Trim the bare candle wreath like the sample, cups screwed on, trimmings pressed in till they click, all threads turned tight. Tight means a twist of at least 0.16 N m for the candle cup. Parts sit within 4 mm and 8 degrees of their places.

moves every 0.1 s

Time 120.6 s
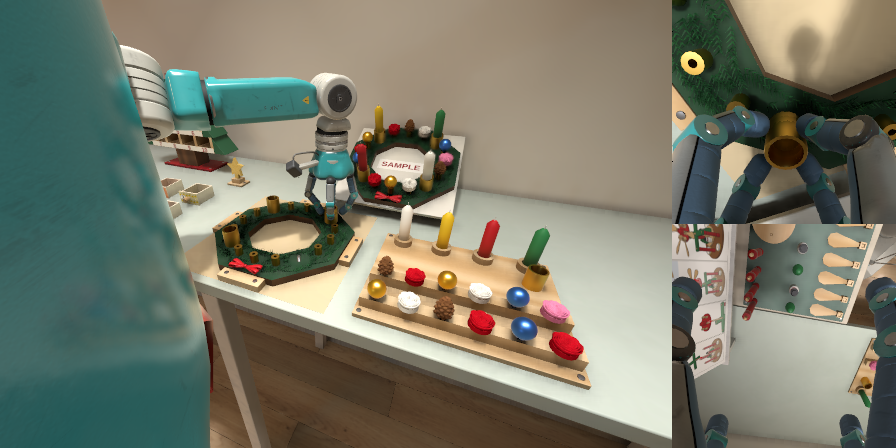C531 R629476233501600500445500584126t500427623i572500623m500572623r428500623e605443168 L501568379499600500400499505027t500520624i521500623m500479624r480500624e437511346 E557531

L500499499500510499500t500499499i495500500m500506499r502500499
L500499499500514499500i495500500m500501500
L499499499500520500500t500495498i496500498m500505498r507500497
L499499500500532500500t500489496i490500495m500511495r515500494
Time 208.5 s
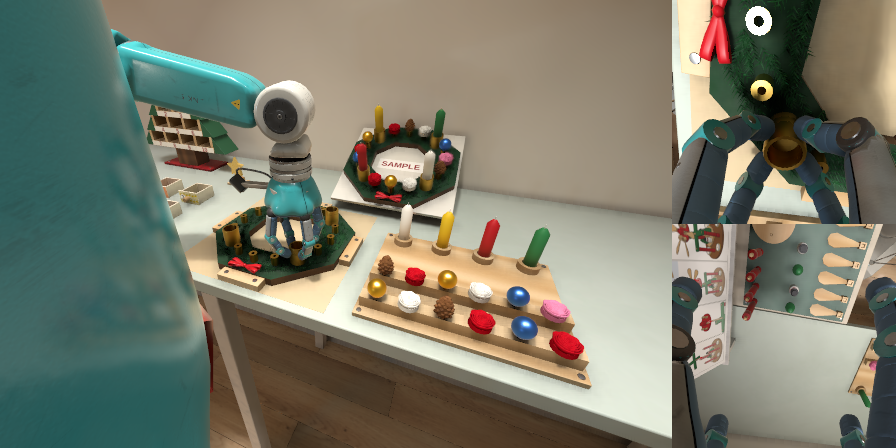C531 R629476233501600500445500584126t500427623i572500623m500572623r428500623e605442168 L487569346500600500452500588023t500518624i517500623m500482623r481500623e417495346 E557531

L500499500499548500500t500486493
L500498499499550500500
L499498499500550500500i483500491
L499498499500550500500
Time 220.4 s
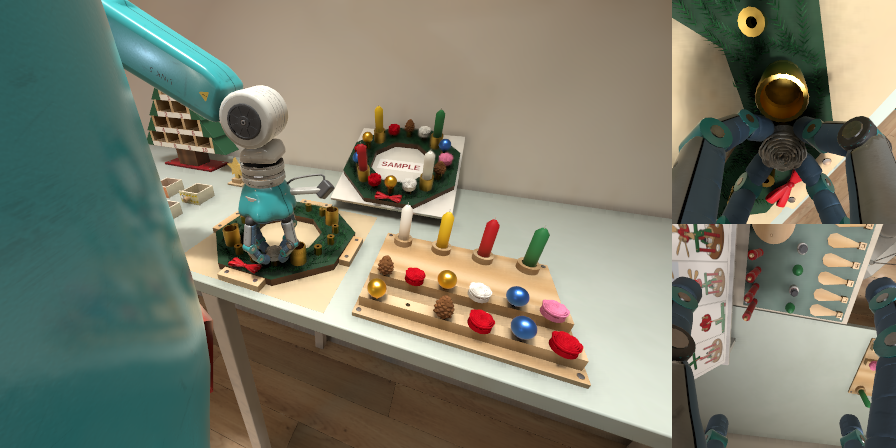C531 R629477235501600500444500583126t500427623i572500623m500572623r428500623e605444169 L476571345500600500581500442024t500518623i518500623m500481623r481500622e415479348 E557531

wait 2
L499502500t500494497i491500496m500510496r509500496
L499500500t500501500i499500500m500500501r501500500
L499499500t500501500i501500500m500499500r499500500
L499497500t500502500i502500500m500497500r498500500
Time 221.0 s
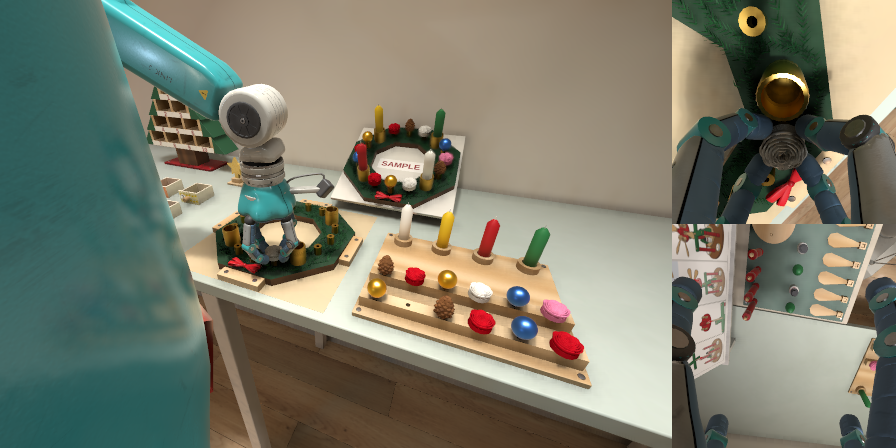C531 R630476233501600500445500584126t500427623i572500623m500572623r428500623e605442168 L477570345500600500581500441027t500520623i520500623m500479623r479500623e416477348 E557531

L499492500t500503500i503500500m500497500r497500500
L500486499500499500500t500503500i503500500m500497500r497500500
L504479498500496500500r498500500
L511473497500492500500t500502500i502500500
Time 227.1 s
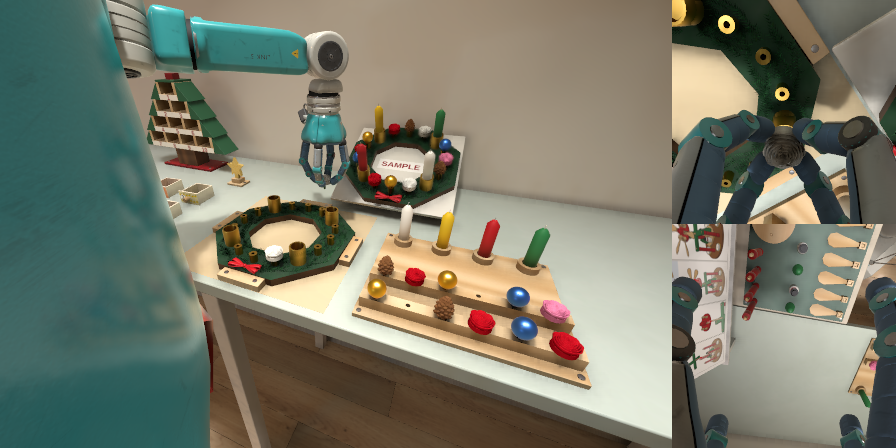C531 R629476233501600500445500584126t500427623i572500623m500572623r428500623e605442168 L497554386500600500525500597021t500517622i518500622m500483622r483500622e433494353 E557531

L492499507501494500500
hold
hold
hold
L500510499
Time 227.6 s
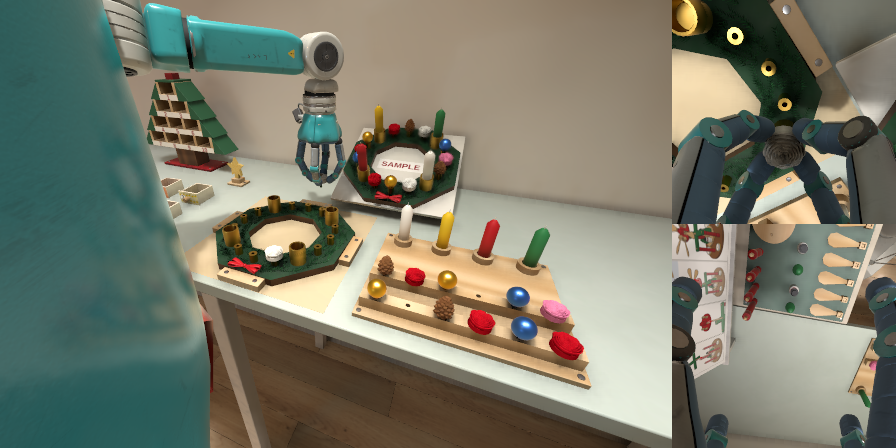C531 R629476233501600500445500584126t500427623i572500623m500572623r428500623e605442168 L496554387500600501522499598021t500517622i518500622m500483622r483500622e432493352 E557531

L500521500
L500525500
L499524500
L499517499
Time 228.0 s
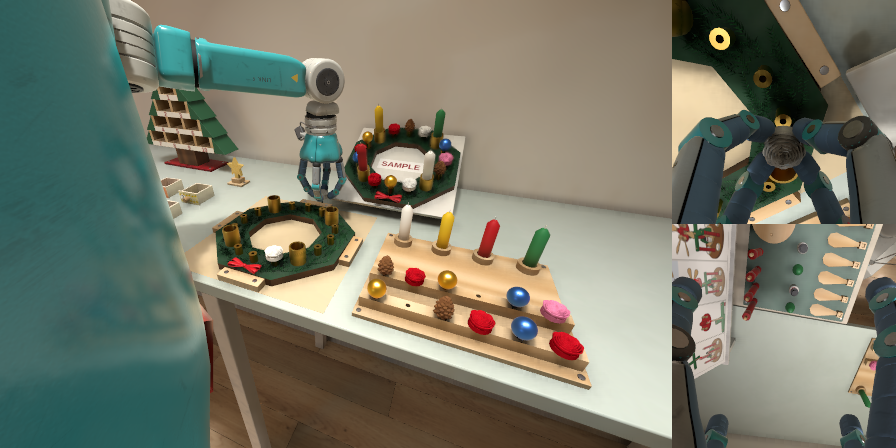C531 R630476233501600500445500584126t500427623i572500623m500572623r428500623e605442168 L496564387500600500522500598021t500517622i518500622m500482622r483500622e434498351 E557531

L499509499500500500500
L499503499
L499500500
hold
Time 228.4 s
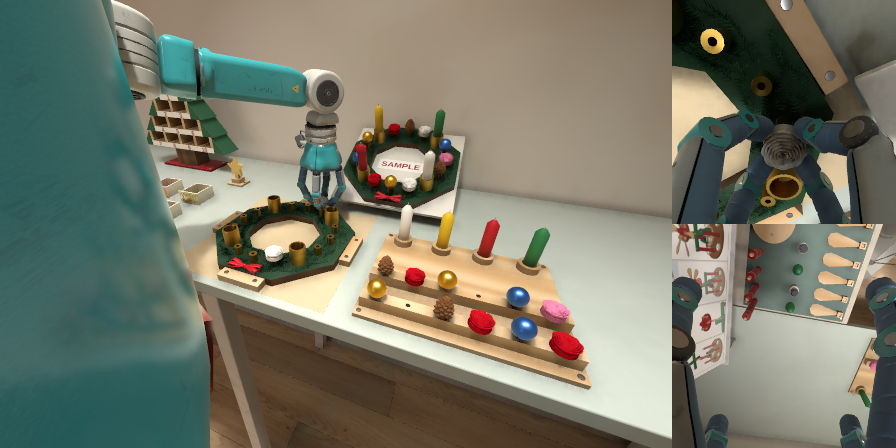C531 R630476233501600500445500584126t500427623i572500623m500572623r428500623e605442168 L496567387500600500522500598023t500518622i519500622m500482623r482500623e434500351 E557531

hold
hold
L500500499
L500502499
L499504500
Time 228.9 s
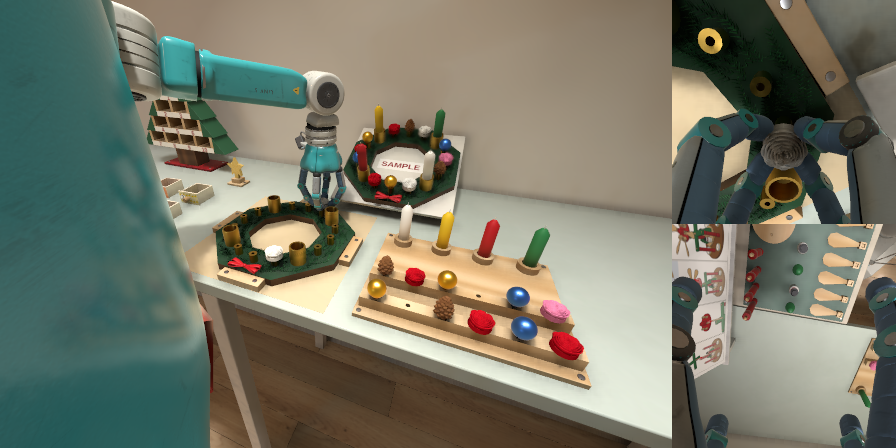C531 R629476233501600500445500584126t500427623i572500623m500572623r428500623e605442168 L496568387500600500522500598024t500518623i519500622m500481623r482500623e435500351 E557531

L499504500
L499503499
L500503499
L500504500
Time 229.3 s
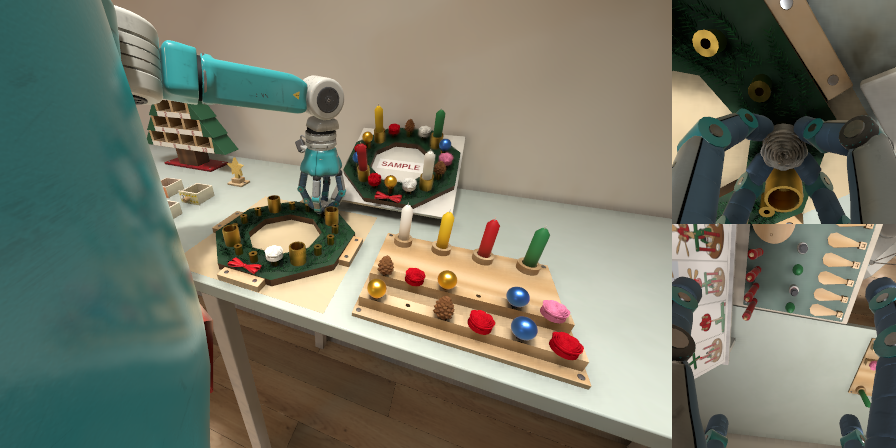C531 R629476233501600500445500584126t500427623i572500623m500572623r428500623e605442168 L496570387500600500522500598024t500518623i519500622m500481623r482500623e435501351 E557531

L500504500
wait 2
L499502500t500491496i487500494m500514494r513500494
L499501500t500497499i495500498m500505498r505500498
L499500500t500501500i501500500m500499500r499500500
L499498499t500502500i502500500m500498500r498500500
L499493499t500503500i503500500m500497500r497500500
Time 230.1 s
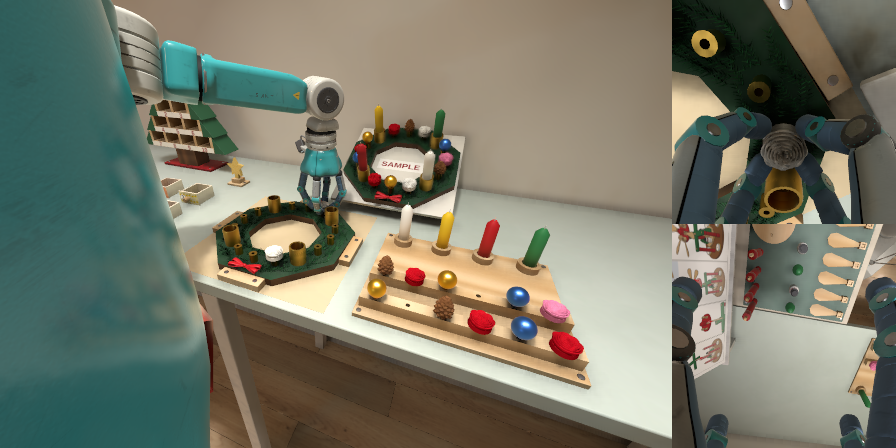C531 R630476233501600500445500584126t500427623i572500623m500572623r428500623e605442168 L496570387500600500522500598028t500520623i521500623m500479623r480500623e435501351 E557531

L500487499t500503500i503500500m500497500r497500500
L504478496500503500500i502500500
L509473491500506500500m500498500r498500500
L519474482500510500500t500501500i501500500r498500500
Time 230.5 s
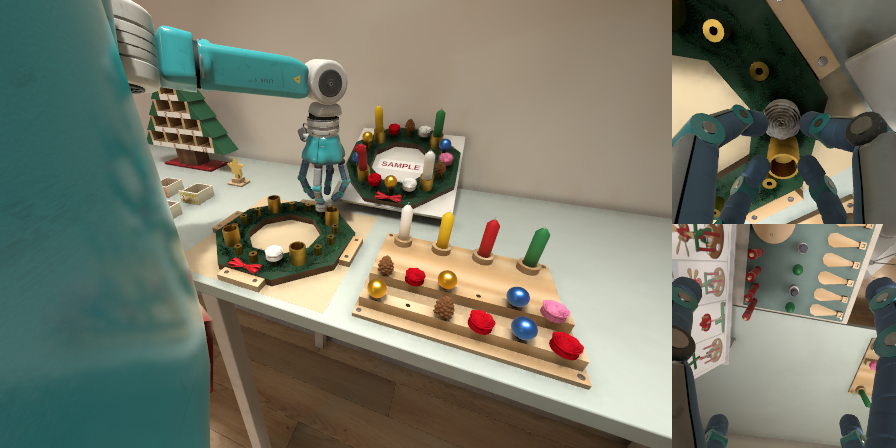C531 R629476233501600500445500584126t500427623i572500623m500572623r428500623e605442168 L498562385500600500526500596033t500523623i523500623m500476623r477500623e434497352 E557531

L529478474499512500500t500501500m500499500e513501503
L537482466499513500500t500501500i501500500e521507503
L543484460500514500500e528510502
L545487458500514500500e533510501
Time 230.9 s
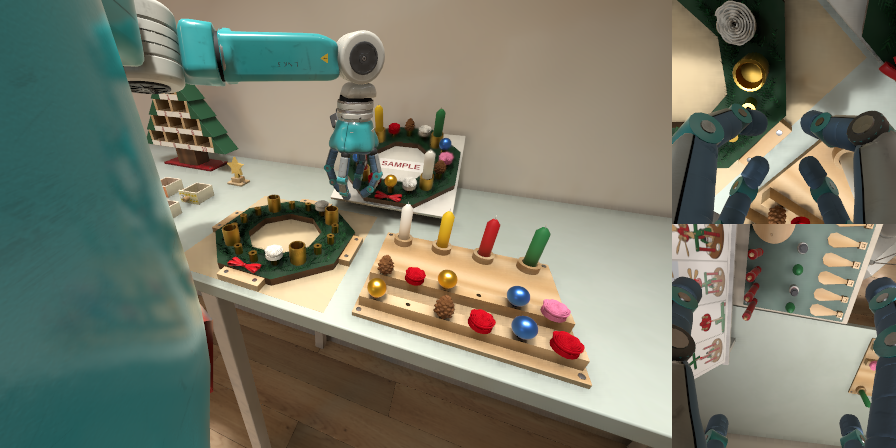C531 R630476233501600500445500584126t500427623i572500623m500572623r428500623e605442168 L513554371500600500545500589035t500524623i524500623m500476623r475500623e443499353 E557531

L545490457500514500500
L545493457499513500500
L545494457499513499500
L545495457500514499500
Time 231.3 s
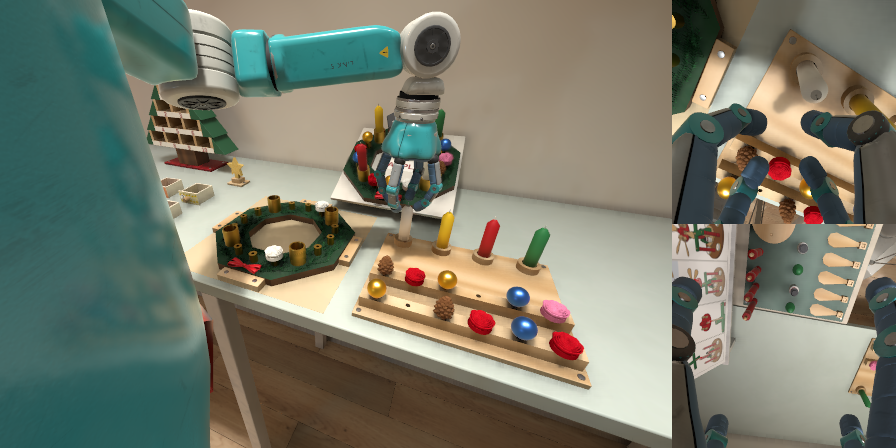C531 R630476233501600500445500584126t500427623i572500623m500572623r428500623e605442168 L533551352500600500562500578035t500524623i524500623m500476623r475500623e461503352 E557531

L545496457500514500500
L546496458500513500500
L545497458500513500500
L544498458500514500500
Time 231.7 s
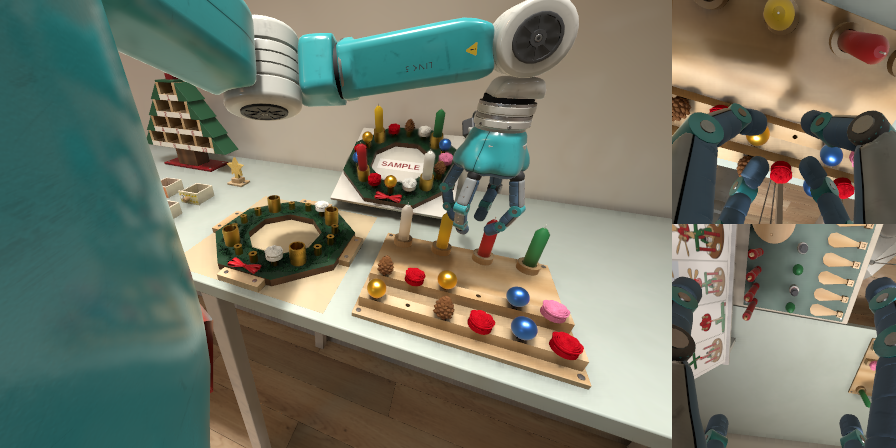C531 R629476233501600500445500584126t500427623i572500623m500572623r428500623e605442168 L551550335500600500575500566035t500524623i524500623m500476623r475500623e483505346 E557531

L543499459500514499500
L537499465500513499500
L530499471500513500500
L521499479500511500500
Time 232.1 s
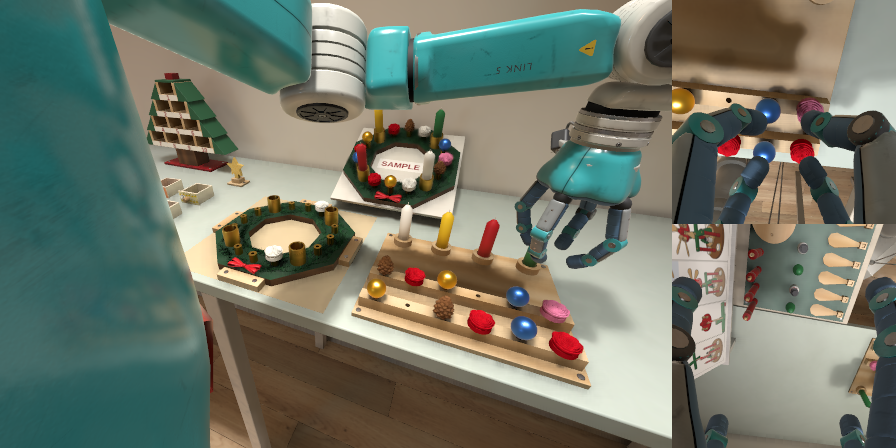C531 R629476233501600500445500584126t500427623i572500623m500572623r428500623e605442168 L570550317499600500589500546035t500524623i524500623m500476623r475500623e500503336 E557531

L514500486499508499500
L507499492499505499500
hold
hold
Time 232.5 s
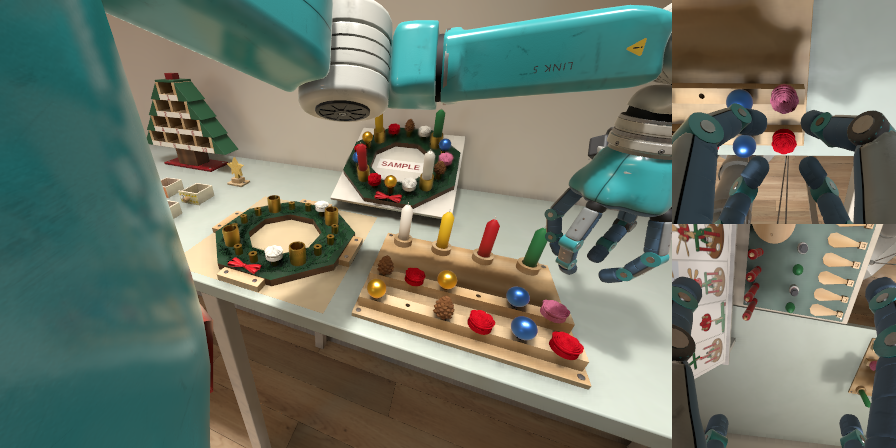C531 R629476233501600500445500584126t500427623i572500623m500572623r428500623e605442168 L574550313500600500592500539035t500524623i524500623m500476623r475500623e504503333 E557531

L499499500
L499500500e500505498
L499508500
L499518499
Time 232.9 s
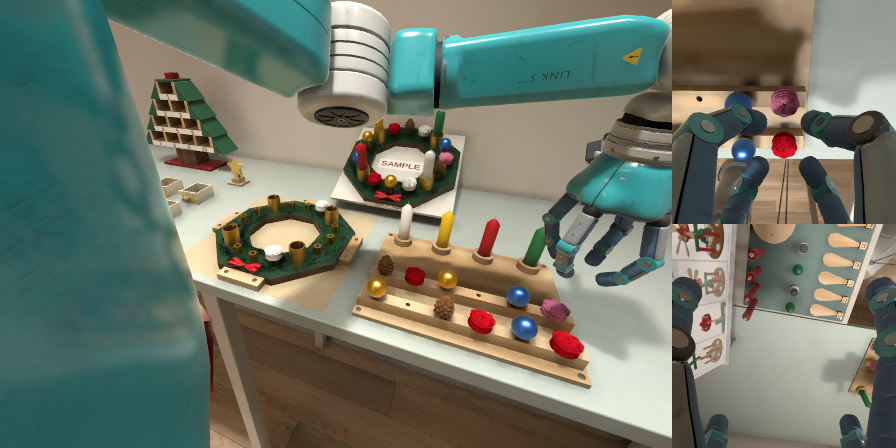C531 R630476233501600500445500584126t500427623i572500623m500572623r428500623e605442168 L574553313500600499592500539035t500524623i524500623m500476623r475500623e504504333 E557531

L500527500
L500531500
L499529500
L499524499
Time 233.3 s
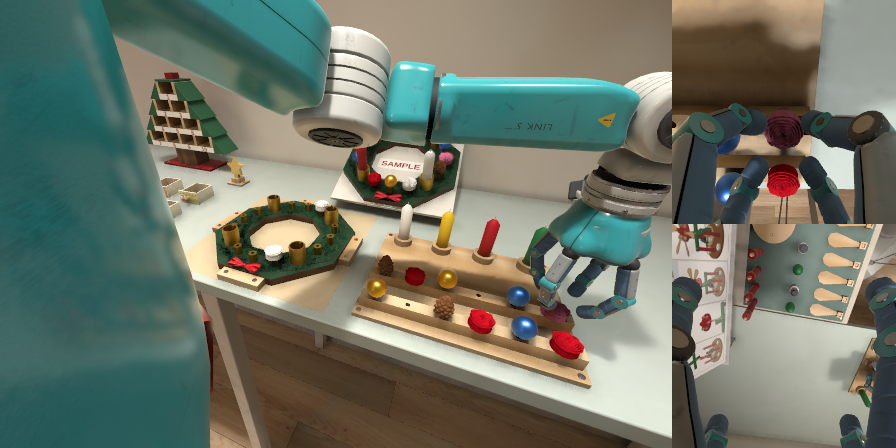C531 R629476233501600500445500584126t500427623i572500623m500572623r428500623e605442168 L574566313500600499592501539035t500524623i524500623m500476623r475500623e503509330 E557531

L499516499
L499509500
L499504500
L499500499
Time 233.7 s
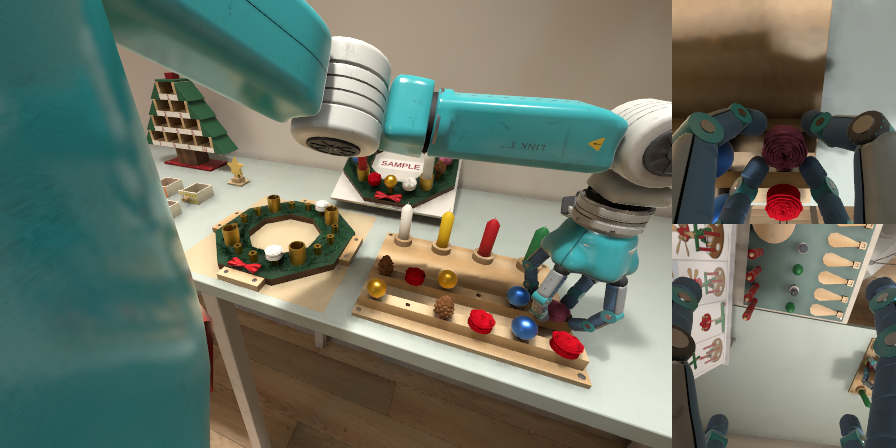C531 R629476233501600500445500584126t500427623i572500623m500572623r428500623e605442168 L574570314500600499592500539035t500524623i524500623m500476623r475500623e503511329 E557531

hold
hold
L499498500500499500500t500496500i497500500m500504500r504500500
L499498500500497500500t500495500i496500500m500505500r505500500
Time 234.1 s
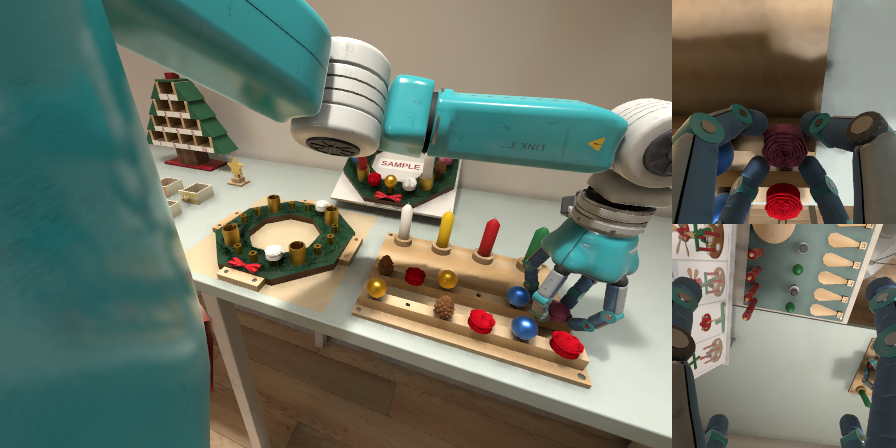C531 R629476233501600500445500584126t500427623i572500623m500572623r428500623e605442168 L574570313500600499592500540032t500522623i523500623m500477623r477500623e503511329 E557531

L500499500500497500500t500495500i496500500m500505500r505500500
L500499499501497500500t500495500i496500500m500505500r505500500
L499498499501497500500t500501500i496500500m500501500r501500500
L499497500500497500500t500499500i499500500m500502499r502500499
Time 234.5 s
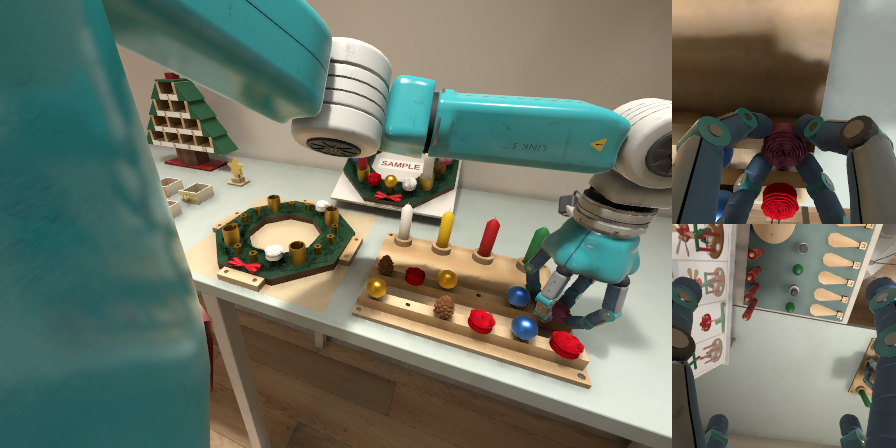C531 R630476233501600500445500584126t500427623i572500623m500572623r428500623e605442168 L574570313500600500590500544028t500520624i520500623m500479624r479500624e503511328 E557531

L499493500t500494497i493500497m500509496r509500496
L499487500t500488495i487500494m500516493r516500493
L500478499t500486494i482500491m500519491r519500491
L498472501t500488494
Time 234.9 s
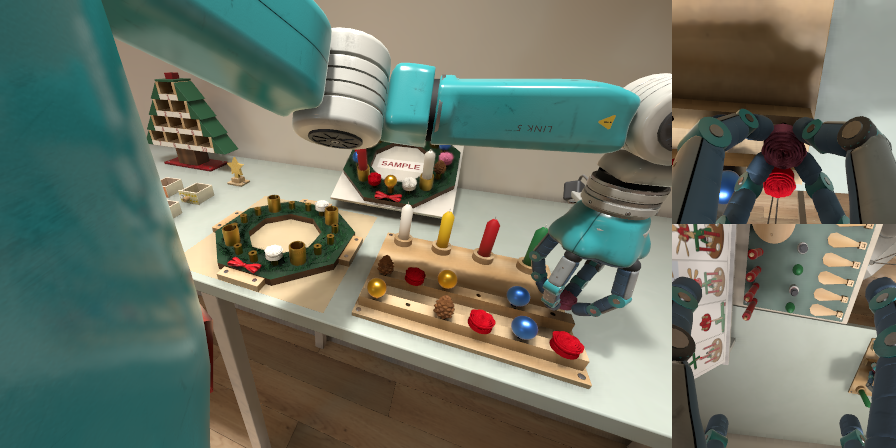C531 R629476233501600500445500584126t500427623i572500623m500572623r428500623e605442168 L574563313500600500589500545022t500517623i519500623m500482623r481500623e503509330 E557531

L486470508r518500491
L473472515
L460478524500501500500t500490495i485500492m500515492r516500492e463499527
L451485529t500493497i489500495m500512495r512500495
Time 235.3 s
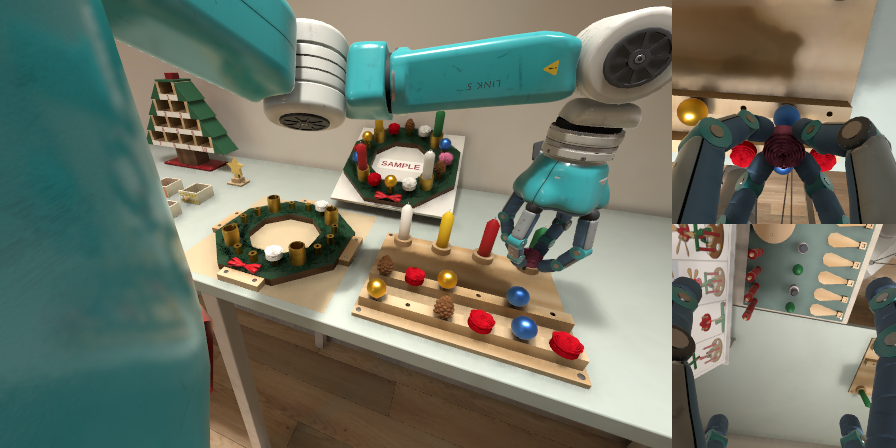C531 R629476233500600500445500584126t500427623i572500623m500572623r428500623e605442168 L561553322500600500590500544021t500517622i518500622m500482623r482500623e494507339 E557531

L448491531500501500500t500492496i488500494m500513494r514500494
L447493531t500490495i486500493m500515493r516500492
L447495531500501500500t500492496i488500494m500513494r514500493
L448497531t500493497i490500496m500511495r512500495
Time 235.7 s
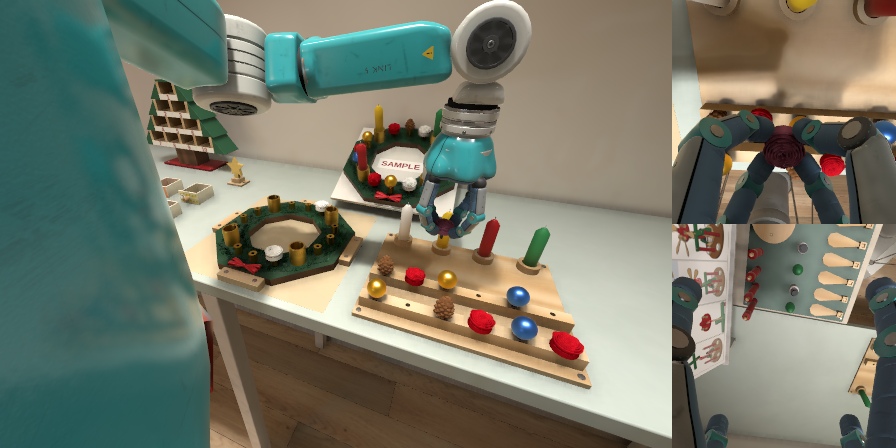C531 R629476233500600500445500584126t500427623i572500623m500572623r428500623e605442168 L538551336501600500590499543022t500517622i518500622m500482623r482500623e470504350 E557531

L448499531499501501500
L447500531i490500495
L448501531500501500500i489500495
L450502530500502500500
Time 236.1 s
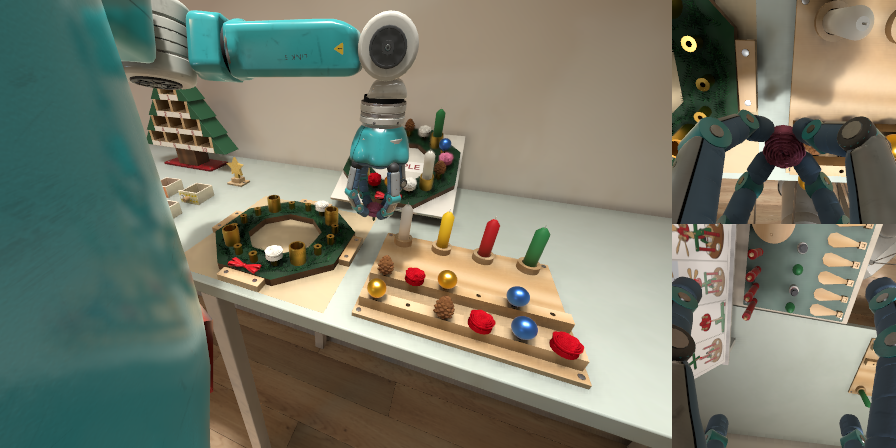C531 R629476233500600500445500584126t500427623i572500623m500572623r428500623e605442168 L516552350500600500591500542022t500517623i518500622m500482623r482500623e446497354 E557531

L457503525
L466503521
L475503515501501500500e478491496
L482503510
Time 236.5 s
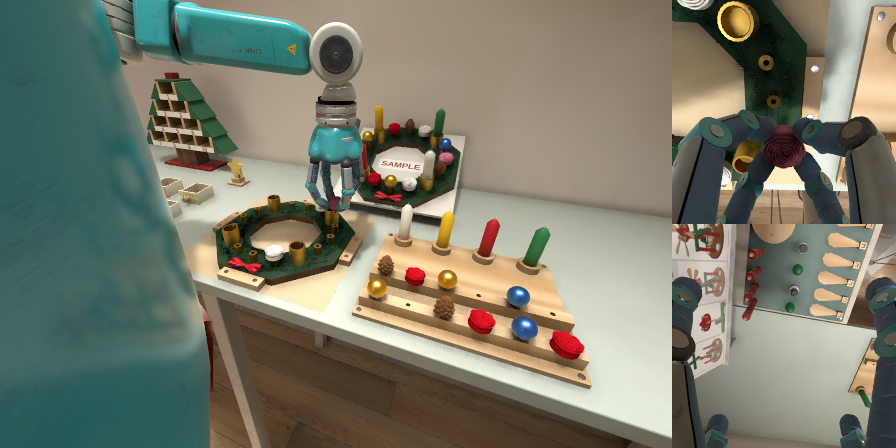C531 R630476233500600500445500584126t500427623i572500623m500572623r428500623e605442168 L502554359500600500592500540022t500517623i518500622m500482623r482500623e431490353 E557531

L490501505
hold
hold
hold
L500510499
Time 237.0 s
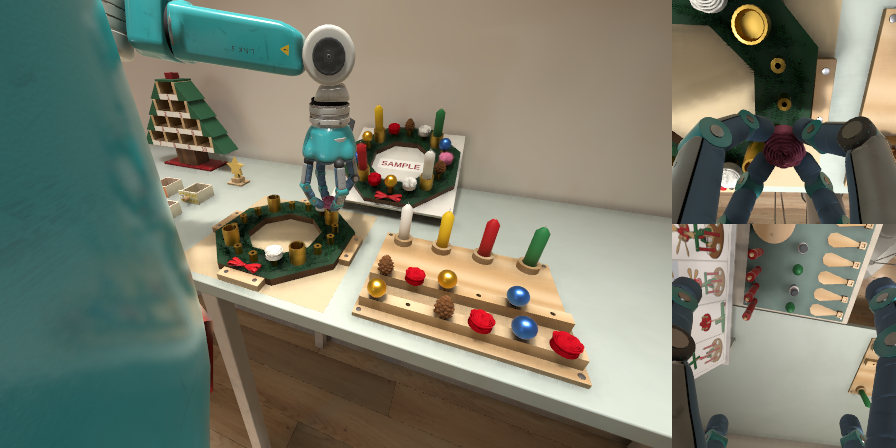C531 R629476233501600500445500584126t500427623i572500623m500572623r428500623e605442168 L501554360500600500592500540022t500517623i518500622m500482623r482500623e429489353 E557531

L499521499
L499525499
L499524500
L500517500
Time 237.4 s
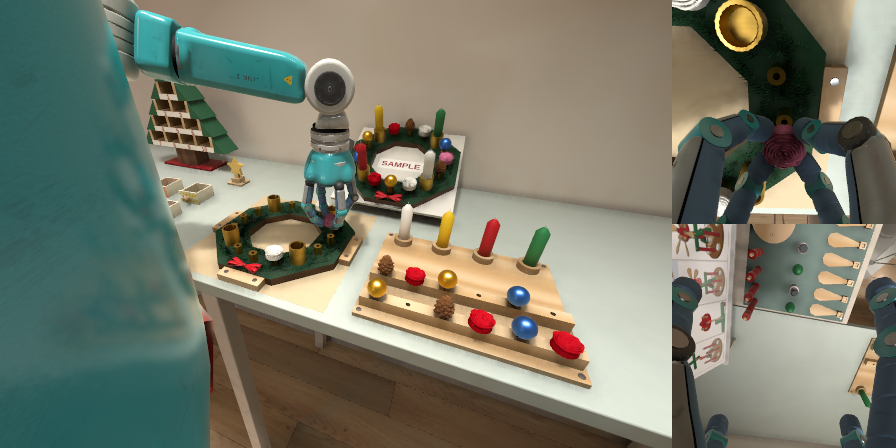C531 R629476233501600500445500584126t500427623i572500623m500572623r428500623e605442168 L501563360500600500592500540022t500517623i518500622m500482623r482500623e430494351 E557531

L499509499
L499503499
hold
hold
L500499500
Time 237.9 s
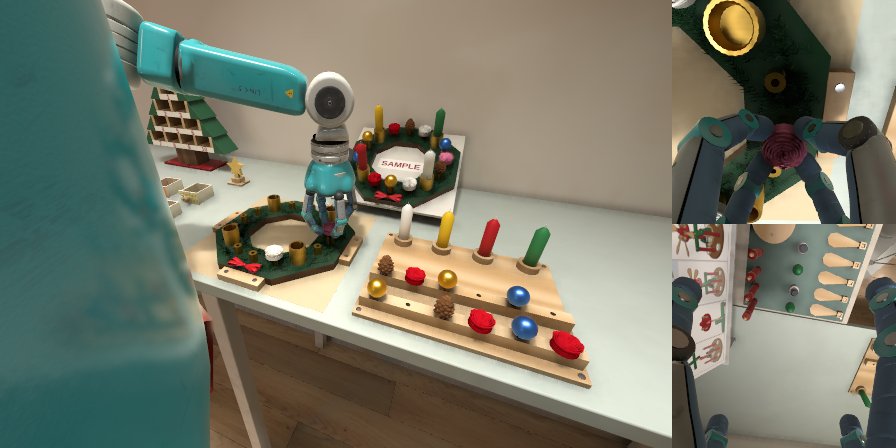C531 R629476233501600500445500584126t500427623i572500623m500572623r428500623e605442168 L501567360500600500592500540024t500518623i519500622m500481623r481500623e430496351 E557531

L500501500
L499502500
L499503499
L499504499
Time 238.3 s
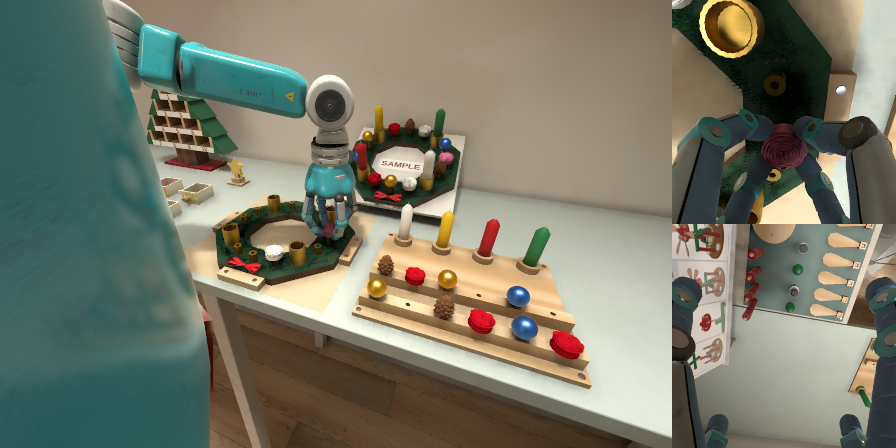C531 R629476233501600500445500584126t500427623i572500623m500572623r428500623e605442168 L501568360500600500592500540024t500518623i519500623m500481623r481500623e431497351 E557531

L499504500
L499503500
L499504500t500490495i488501494m500514494r514501493
L499506500t500489495i486501493m500515493r516501492
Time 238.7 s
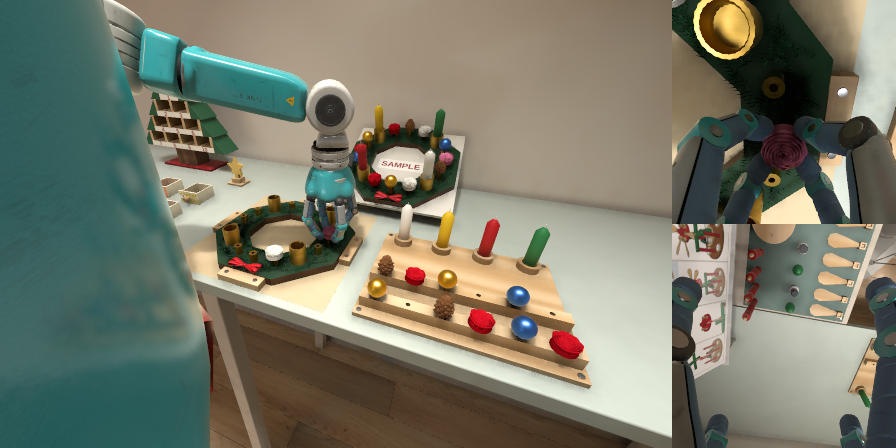C531 R629477235501600500444500583126t500427623i572500623m500572623r428500623e605444169 L499571360500600500591499541024t500518623i519500622m500481623r481500623e429499351 E557531

Lt500488494i484501492m500517492r517501491
Lt500488494i484501492m500518491r518501491
Li484501492r518501491
Li484501492r518501491
Lt500491496i488501495m500514495r513501494
L499503500t500497499i496500499m500505499r505500499
L499501500t500501500i501500500m500499500r499500500
L499500500t500502500i502500500m500498500r498500500
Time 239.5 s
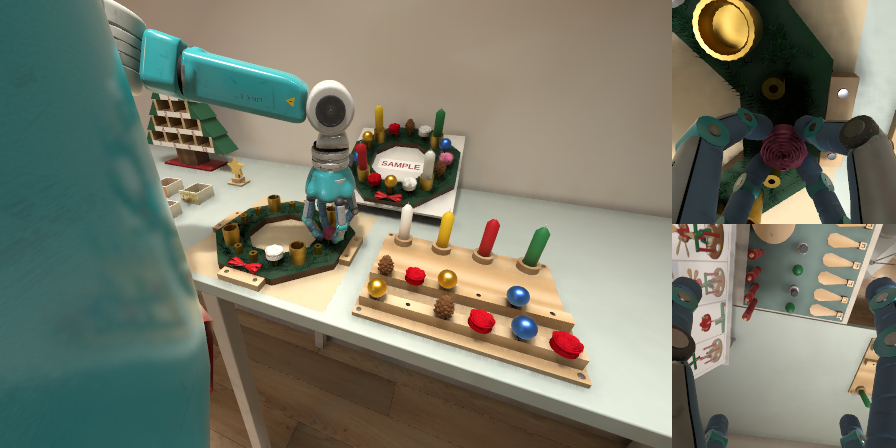C531 R629477235501600500444500583126t500427623i572500623m500572623r428500623e605444169 L499571360500600500591500541027t500519623i520500623m500479623r480500623e429499351 E557531

L499498500t500503500i503500500m500497500r497500500
L499492499t500503500i503500500m500497500r497500500
L499486499
L501479498t500502500r498500500
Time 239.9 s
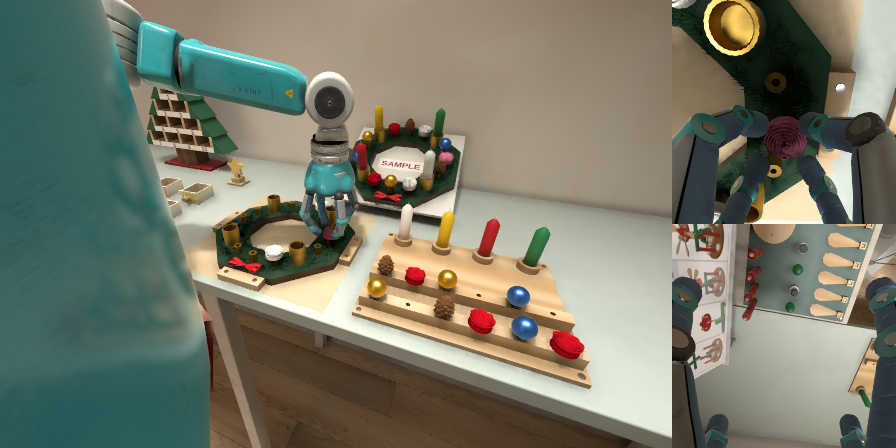C531 R629476233501600500445500584126t500427623i572500623m500572623r428500623e605442168 L501567360500600500592500540033t500522623i523500623m500477623r477500623e430496351 E557531

L505473495t500502500i501500500
L514470488m500499500r499500500
L523471480i501500501
L530476473
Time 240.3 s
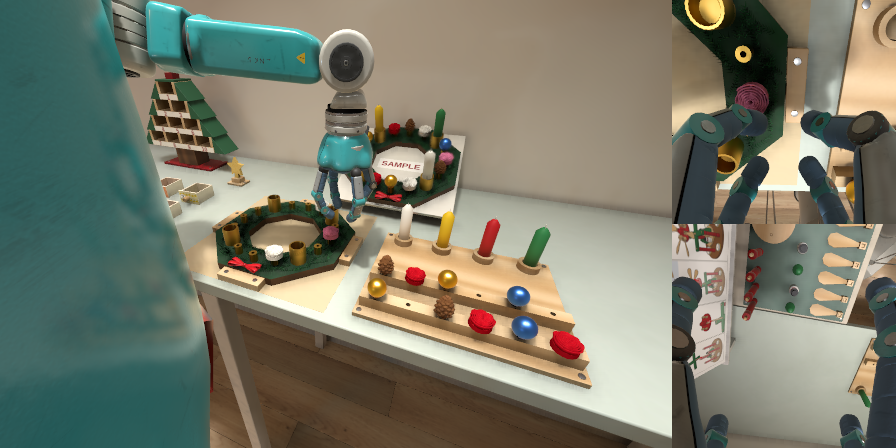C531 R628477233501600500445500583126t500427623i572500623m500572623r428500623e604443167 L506555352500600501591500541035t500524623i524500623m500475623r476500623e432494352 E557531

L535482469500501500500
L537489466
L537493466
L533496470
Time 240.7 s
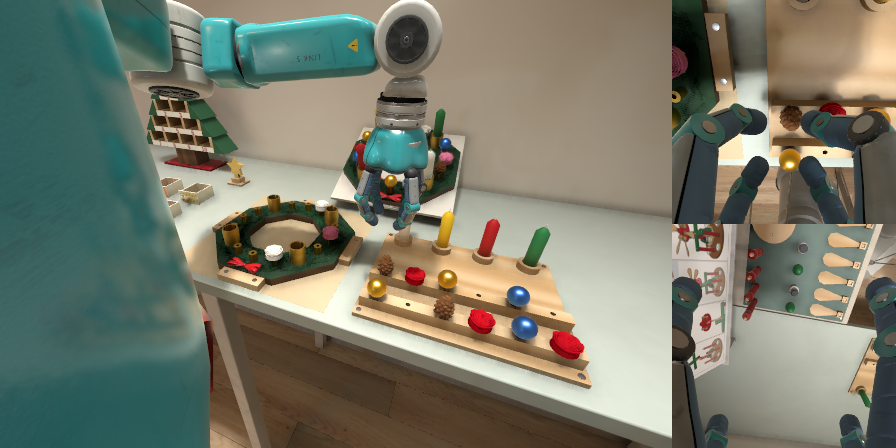C531 R629476233501600500445500584126t500427623i572500623m500572623r428500623e605442168 L522550340500600501592500539036t500524623i524500623m500475623r476500623e451500354 E557531

L528498474
L521500480499501500500
L514500486
L507500493500500500500
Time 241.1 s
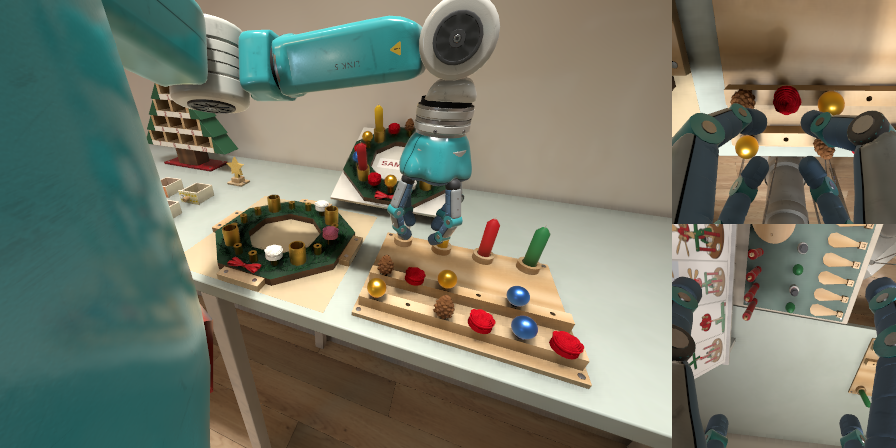C531 R629476233501600500445500584126t500427623i572500623m500572623r428500623e605442168 L532550331500600500592500539036t500524623i524500623m500475623r476500623e463504352 E557531

hold
hold
hold
L499508500
L499518500
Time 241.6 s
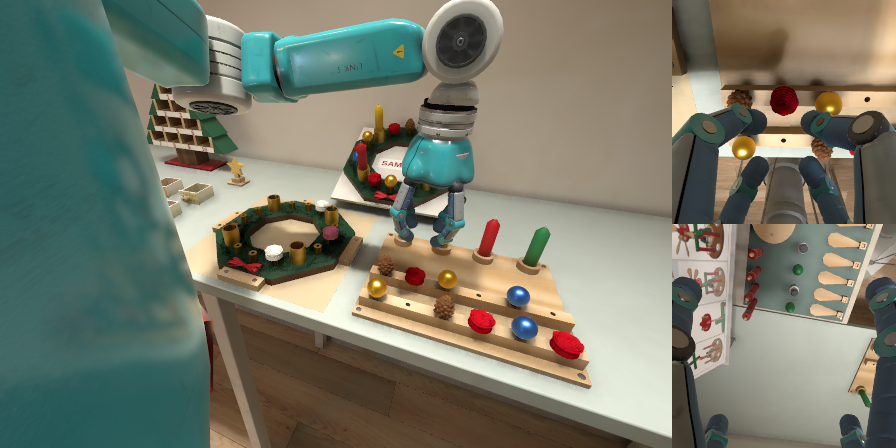C531 R630476233501600500445500584126t500427623i572500623m500572623r428500623e605442168 L533552331500600500592500539036t500524623i524500623m500475623r476500623e463505351 E557531

L499527499
L499531499
L499529500
L499524500
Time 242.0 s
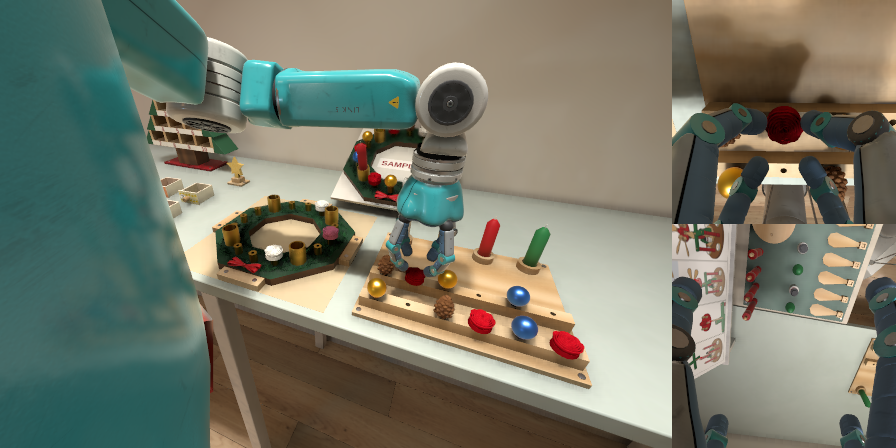C531 R629476233501600500445500584126t500427623i572500623m500572623r428500623e605442168 L533565331499600500592501539036t500524623i524500623m500475623r476500623e462510349 E557531

L499517499
L499509499
L500503500
hold
